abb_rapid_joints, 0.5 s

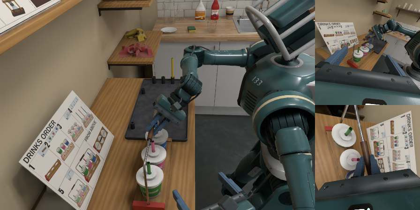R joints 92 -4 -84 93 -129 77 -2, 465 193 242, 60 39 -70, 74 6 67, 17. L joints -20 52 72 97 135 -100 131, 279 477 329, 55 -82 -16, -83 -56 0, 110. Torso joints 446. Base. Camera 274 867 827, 20 -80 -57, -98 -20 -5
T_ROB_R: MoveAbsJ [92.3,-4.4,-83.7,92.7,-129.2,76.6,-2.3], vmax, fine, tool0;
T_ROB_R: g_MoveTo 16.9;
T_ROB_L: MoveAbsJ [-20.4,52.0,72.0,97.2,135.4,-100.5,131.0], vmax, fine, tool0;
T_ROB_L: g_MoveTo 110.0;
Set_torso [445.6];
Set_base [0.0,0.0,0.0];

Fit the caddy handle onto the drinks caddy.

T_ROB_R: MoveAbsJ [91.1,-4.3,-84.9,92.5,-130.4,75.6,-1.9], vmax, fine, tool0;
T_ROB_R: g_MoveTo 0.0;
Set_base [0.0,-0.2,0.0];
